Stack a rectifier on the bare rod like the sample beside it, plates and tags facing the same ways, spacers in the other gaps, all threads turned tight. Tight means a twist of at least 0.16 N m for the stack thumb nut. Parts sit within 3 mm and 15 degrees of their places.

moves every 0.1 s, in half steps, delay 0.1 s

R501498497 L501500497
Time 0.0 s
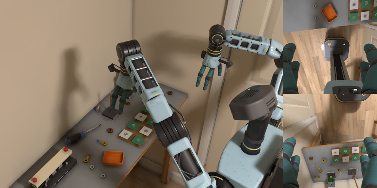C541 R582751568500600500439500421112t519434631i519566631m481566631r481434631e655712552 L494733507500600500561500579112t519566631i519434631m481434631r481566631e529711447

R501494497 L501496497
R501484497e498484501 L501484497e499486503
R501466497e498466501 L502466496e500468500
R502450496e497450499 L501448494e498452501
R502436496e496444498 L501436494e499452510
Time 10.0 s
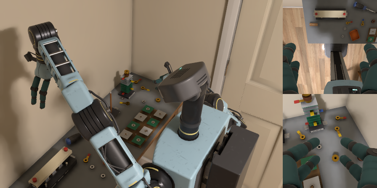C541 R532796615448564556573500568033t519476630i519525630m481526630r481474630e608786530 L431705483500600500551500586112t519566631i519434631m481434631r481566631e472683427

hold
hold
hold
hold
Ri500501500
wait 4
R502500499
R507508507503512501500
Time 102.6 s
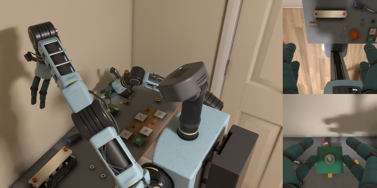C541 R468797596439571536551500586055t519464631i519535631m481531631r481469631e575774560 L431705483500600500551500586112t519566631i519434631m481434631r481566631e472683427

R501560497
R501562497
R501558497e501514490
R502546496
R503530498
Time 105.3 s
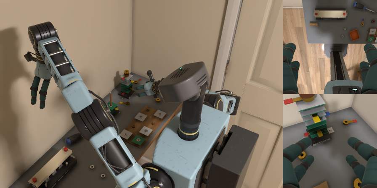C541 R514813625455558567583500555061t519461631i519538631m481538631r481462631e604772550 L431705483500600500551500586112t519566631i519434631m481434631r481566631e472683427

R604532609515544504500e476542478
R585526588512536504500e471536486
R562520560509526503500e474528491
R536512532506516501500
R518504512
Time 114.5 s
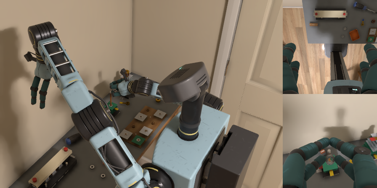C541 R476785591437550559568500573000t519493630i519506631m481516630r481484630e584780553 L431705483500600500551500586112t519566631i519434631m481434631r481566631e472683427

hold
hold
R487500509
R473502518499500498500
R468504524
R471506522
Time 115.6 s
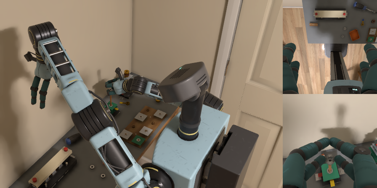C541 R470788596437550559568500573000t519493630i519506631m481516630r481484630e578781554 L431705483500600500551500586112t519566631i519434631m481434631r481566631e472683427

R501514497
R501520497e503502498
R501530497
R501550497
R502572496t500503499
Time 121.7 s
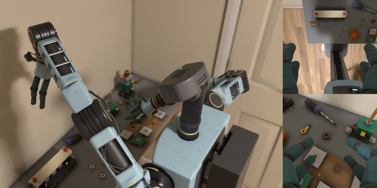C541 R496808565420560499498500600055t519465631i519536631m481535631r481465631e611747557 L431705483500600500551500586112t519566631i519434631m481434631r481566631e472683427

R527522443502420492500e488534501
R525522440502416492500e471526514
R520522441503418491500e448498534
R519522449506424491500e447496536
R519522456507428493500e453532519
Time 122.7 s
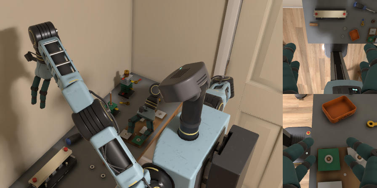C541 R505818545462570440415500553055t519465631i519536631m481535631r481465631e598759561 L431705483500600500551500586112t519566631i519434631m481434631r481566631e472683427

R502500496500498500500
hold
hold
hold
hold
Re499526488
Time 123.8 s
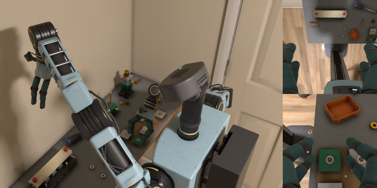C541 R505818545464570439414500551055t519465631i519536631m481535631r481465631e598768557 L431705483500600500551500586112t519566631i519434631m481434631r481566631e472683427

hold
R501512497
R502526496
R502536496
R502536496
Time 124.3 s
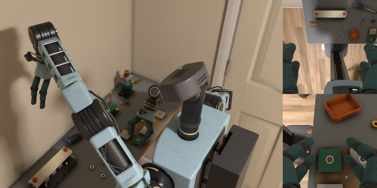C541 R505821545464570439414500551055t519465631i519536631m481535631r481465631e597770555 L431705483500600500551500586112t519566631i519434631m481434631r481566631e472683427

R501524497
R501512497
hold
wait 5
Rm500496500r500504500
hold
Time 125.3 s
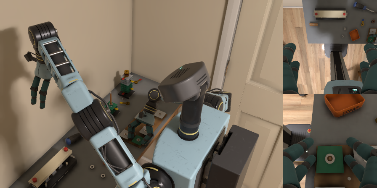C541 R505825545464571439414500551055t519465631i519536631m481535631r481465631e597773554 L431705483500600500551500586112t519566631i519434631m481434631r481566631e472683427

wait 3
Rm500497499r500503499
Rr500504499
Rm500497499r500504499
Rm500496499r500504499
hold
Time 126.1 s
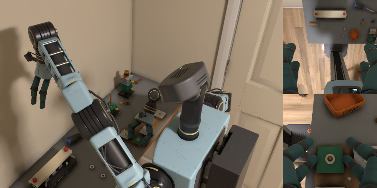C541 R505825545464571439414500551055t519465631i519536631m481532631r481469631e597773554 L431705483500600500551500586112t519566631i519434631m481434631r481566631e472683427

Rm500495499
Rm500495500r500504500
Rm500494500
hold
R501490497
R501478497
R498460501502502499500
R494446509500510500500
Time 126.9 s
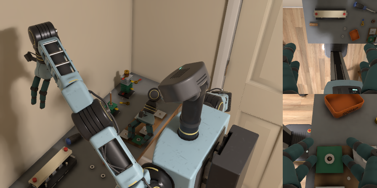C541 R505824545464571439414500551055t519465631i519536631m481531631r481468631e597772554 L431705483500600500551500586112t519566631i519434631m481434631r481566631e472683427

R478430532500532500500
R460420556500556500500
R444416578500576500500
R436416588500586500500
R432418593501592502500
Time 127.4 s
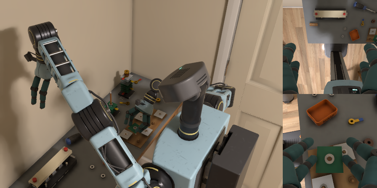C541 R499810553449571452431500572055t519465631i519536631m481531631r481468631e600766557 L431705483500600500551500586112t519566631i519434631m481434631r481566631e472683427

R434418595501594502500
R434420595501596502500
R432422596502596503500e459490525
R433434598502596503500e433522518
R434446595502592503500
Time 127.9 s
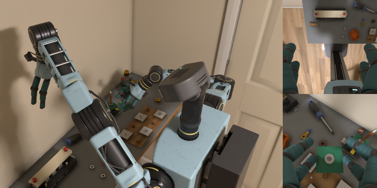C541 R484793575431572495493500600055t519465631i519536631m481531631r481468631e597759562 L431705483500600500551500586112t519566631i519434631m481434631r481566631e472683427

R436470588502584503500
R441492573502570503500
R452510551503546501500
R467516529503524501500
R482512512
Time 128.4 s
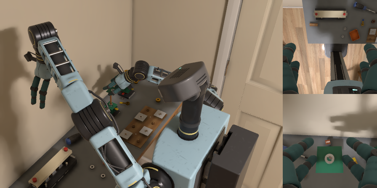C541 R471788594438571533548501588055t519465631i519536631m481531631r481468631e578769563 L431705483500600500551500586112t519566631i519434631m481434631r481566631e472683427

hold
hold
hold
hold
hold
hold
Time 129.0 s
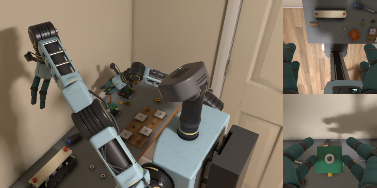C541 R468790596439571536551500586055t519465631i519536631m481531631r481468631e575770562 L431705483500600500551500586112t519566631i519434631m481434631r481566631e472683427

R502502496
R502504496
R502506496
R502506496
hold
hold
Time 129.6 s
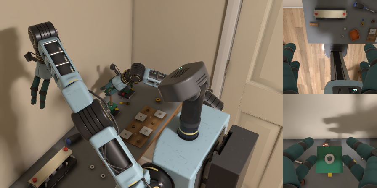C541 R469791596439571536551500586055t519465631i519536631m481531631r481468631e575771562 L431705483500600500551500586112t519566631i519434631m481434631r481566631e472683427

hold
R502500499
R502504499
R501508497
R501512497
R502520496
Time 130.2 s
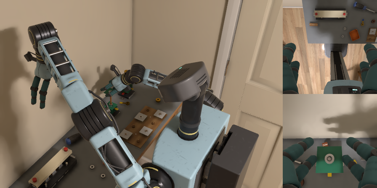C541 R469792596439571536551500586055t519465631i519536631m481531631r481468631e575771561 L431705483500600500551500586112t519566631i519434631m481434631r481566631e472683427

R502530496
R502546496
R501560497
R501570497
R501570497e499516488
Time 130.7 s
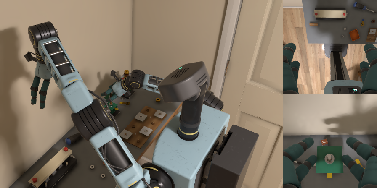C541 R469802596439571536551500586055t519465631i519536631m481531631r481468631e576774560 L431705483500600500551500586112t519566631i519434631m481434631r481566631e472683427

R502554496
R502534496
hold
hold
hold
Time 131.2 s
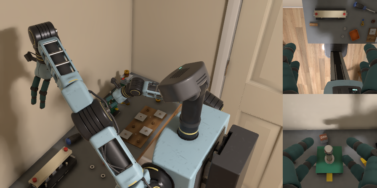C541 R469811596439571536551500586055t519465631i519536631m481531631r481468631e577776558 L431705483500600500551500586112t519566631i519434631m481434631r481566631e472683427

hold
R501500497m500501500r500501500
Rm500501500r500501500
Rt500498500i500502500m500502500r500498500
R502496499t500496500i500504500m500503500r500495500
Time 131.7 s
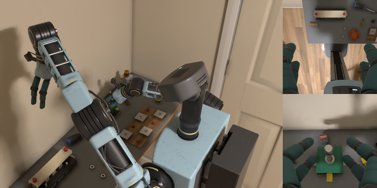C541 R469811596439571536551500586055t519465631i519536631m481532631r481468631e577776558 L431705483500600500551500586112t519566631i519434631m481434631r481566631e472683427

R507482496i500502500m500503500r500496500
R515466490t500498500i500501500m500506500r500495500
R543450474r500497500
R563446453501498502500
R554466418503484505500
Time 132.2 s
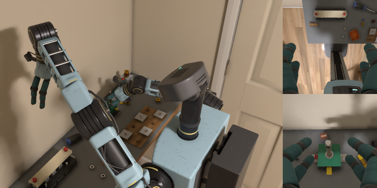C541 R473806594439570537551500586060t519461631i519538631m481538631r481462631e580774559 L431705483500600500551500586112t519566631i519434631m481434631r481566631e472683427

R525496390505468511500
R491526371506454516500e538498489
R468546365505448518500e516516484
R458554365505444518500
R454556367504444521500
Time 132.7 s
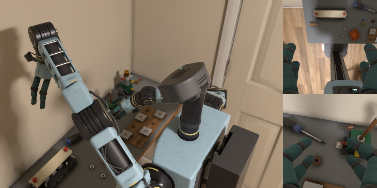C541 R474808570425563521527500596060t519461631i519538631m481538631r481462631e592771557 L431705483500600500551500586112t519566631i519434631m481434631r481566631e472683427

R458552372502446521500
R463548383499452520500
R469538407498462516500
R479528432499472513500
R488516460500482507500
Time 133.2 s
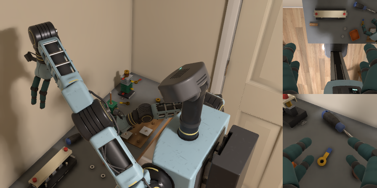C541 R466818546415552494493500600061t519461631i519538631m481539631r481462631e589777554 L431705483500600500551500586112t519566631i519434631m481434631r481566631e472683427

hold
hold
hold
R501498497
R501500497t500506500i500494500m500494500r500506500
R502514496500502500500t500512500i500488500m500488500r500512500
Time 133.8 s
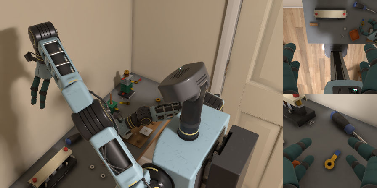C541 R465819542414550489487500599061t519461631i519538631m481539631r481462631e587778555 L431705483500600500551500586112t519566631i519434631m481434631r481566631e472683427

R502530496500504500500t500512500i500488500m500488500r500512500
R505540497t500505500i500496500m500496500r500504500
R503540498t500506498i500491498m500491498r500509498
R503526498t500504500i500495500m500495500r500505500
R501512497t500507498i500492498m500491498r500509498
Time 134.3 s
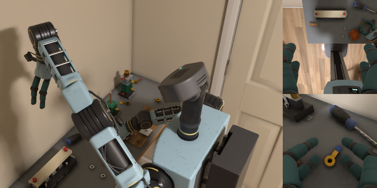C541 R465825542414550490489500599037t519474631i519527631m481527631r481473631e587780552 L431705483500600500551500586112t519566631i519434631m481434631r481566631e472683427

Rt500501501i500499501m500499501r500501501
hold
Rt500498501m500501501
Rt500505500i500496500m500495500r500504500
Ri500495500r500505500
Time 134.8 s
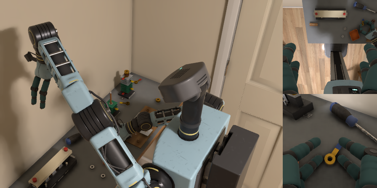C541 R465827542414550490489500599029t519477631i519523631m481522631r481478631e587781552 L431705483500600500551500586112t519566631i519434631m481434631r481566631e472683427

Rt500506500i500495500m500495500
Rt500505500i500495500m500495500r500505500
Rt500505500i500495500m500495500r500505500
Rt500506500i500495500m500494500r500506500
Rt500506500i500495500m500499500r500501500
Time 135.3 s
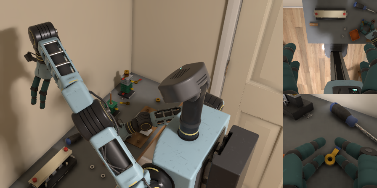C541 R465827542414550490489500599012t519486631i519515631m481518632r481482632e587781552 L431705483500600500551500586112t519566631i519434631m481434631r481566631e472683427

Rt500506500i500495500m500499499
Rt500506500i500495500
Rt500505500i500495500
Ri500495500
Ri500499499m500498499r500502499
Rt500504498i500495497m500493498r500507498
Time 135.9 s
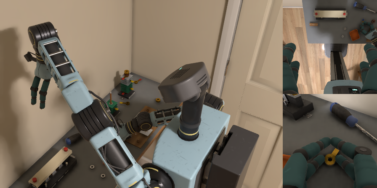C541 R465827542414550490489500599000t519495632i519508632m481518631r481483632e586781552 L431705483500600500551500586112t519566631i519434631m481434631r481566631e472683427

Rm500494498
R502502499i500495498
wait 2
R502488499
R502472499500502500500
R502446506500510500500r500506498e509500496
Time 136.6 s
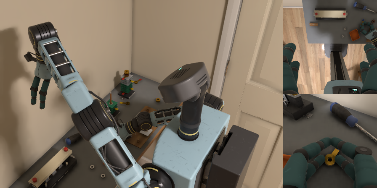C541 R465826542414550490489500599000t519496631i519508631m481517631r481483631e587781552 L431705483500600500551500586112t519566631i519434631m481434631r481566631e472683427

R502428518500524500500e516514480
R506420542503550501500i500496498e514546445
R510422565503574501500t500502498
R515426587501592502500
R516428595501600502500e439582394
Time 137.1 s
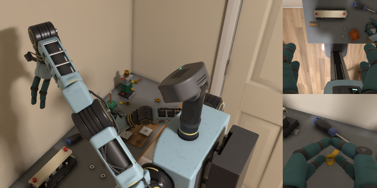C541 R466811550415551516519500598000t519495631i519508631m481517631r481483631e589786545 L431705483500600500551500586112t519566631i519434631m481434631r481566631e472683427

R517430597500602500500t500502499
R515428594501602502500
R513430592501600502500e362530448
R512430590503600501500e350506470
R512430586502596499500e348484489
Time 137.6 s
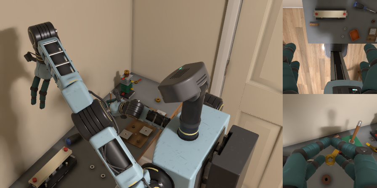C541 R470797573448550569580500560000t519495630i519508630m481517631r481483631e571800527 L431705482500600500551500586112t519566631i519434631m481434631r481566631e472683427

R511434577502588499500e356468500
R508446559500572500500
R506460542500552500500
R503476522502530499500
R502486511
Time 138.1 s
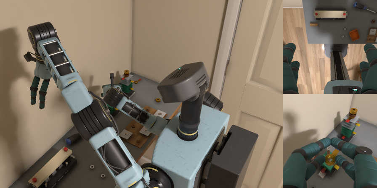C541 R472786588492551586600500509000t519495630i519508630m481517631r481483631e544795526 L430705483500600500551500586112t519566631i519434631m481434631r481566631e472683427

Ri500497498
R502496499501500502500i500497498
Ri500497499
hold
hold
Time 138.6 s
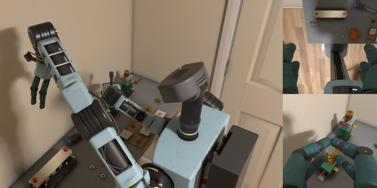C541 R473785589495550587600500506000t519495630i519508630m481517631r481483631e541794526 L431705482500600500551500586112t519566631i519434631m481434631r481566631e472683427

hold
R502500499
R503500501
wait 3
R493502514500498500500
R487504531500496500500
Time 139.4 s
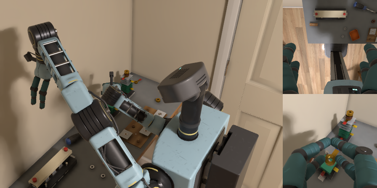C541 R473785589495550587600500506000t519495630i519508630m481517631r481483631e542794526 L431705482500600500551500586112t519566631i519434631m481434631r481566631e472683427

R485508539500496500500
R492508534500496500500
R497510521500496500500
R502510511
R501510502
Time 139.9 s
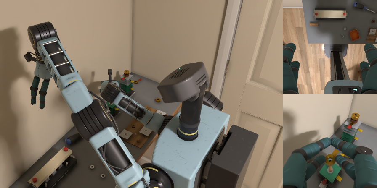C541 R470787596493550586600500509000t519495630i519508630m481517631r481483631e541792529 L431705483500600500551500586112t519566631i519434631m481434631r481566631e472683427

R502510499
R501512497
R501514497
R501520497
R502528499
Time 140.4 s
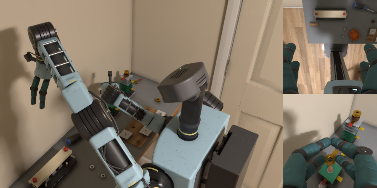C541 R470790596492550586600500509000t519495630i519508630m481517631r481483631e542793528 L431705483500600500551500586112t519566631i519434631m481434631r481566631e472683427

R502546499e513506498
R502562499e517508496
R503572498e518510495
R502572499
R502556499
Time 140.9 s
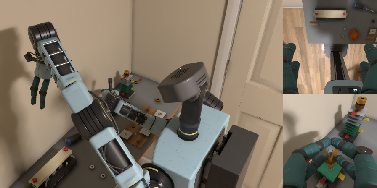C541 R470802596492550586600500509000t519495630i519508630m481517631r481484631e545795527 L431705482500600500551500586112t519566631i519434631m481434631r481566631e472683427

R502534499
R503516498
hold
R502500499
hold
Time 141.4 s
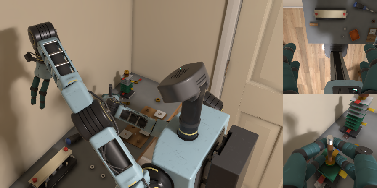C541 R470808596492550586600500509000t519495630i519508630m481517631r481484631e546796526 L431705482500600500551500586112t519566631i519434631m481434631r481566631e472683427

hold
hold
R502500499i500497499
Rt500494501i500504501m500500499r500500499
Rt500481501i500518501m500510500r500489500
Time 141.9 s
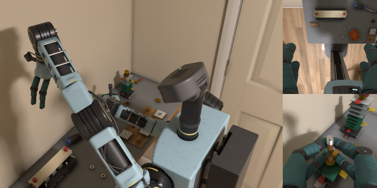C541 R470808596492550586600500509000t519495630i519508630m481518631r481484631e546796526 L431705482500600500551500586112t519566631i519434631m481434631r481566631e472683427

R501496497t500472501i500527501m500517500r500482500
R502482489t500476500i500523500m500516500r500483500
R503464476
R512448442498498501500t500495499
R525446416497490499500
